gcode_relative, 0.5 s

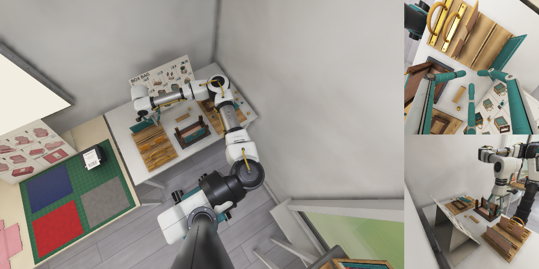R 574 -13 161, -2 0 -100, 100 0 -2, 32, tips 0 -22 200, 20 11 199, -19 11 200. Base. Camera 30 -34 1143, 31 -18 -93, -50 -87 0

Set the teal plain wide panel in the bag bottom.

G91 G1 X56.6 Y64.3 Z-9.0 A-0.1 B-0.2 C0.0 S32.2
